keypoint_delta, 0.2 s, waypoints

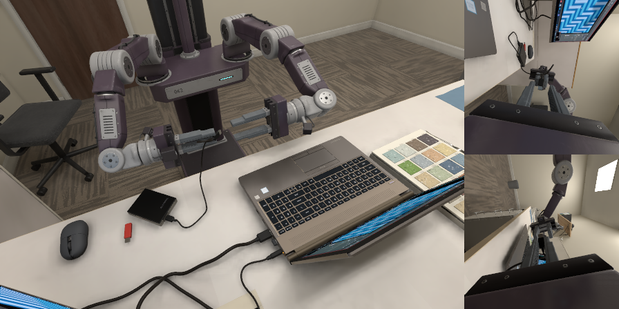R -91 425 497, 97 -2 25, -6 -99 13, 15. L -19 419 513, -95 6 -30, -11 -98 16, 34. Camera 555, -6 71 70, 100 8 0

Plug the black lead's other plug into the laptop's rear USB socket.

R500496499499493501501522498 L509499509504510488507497487
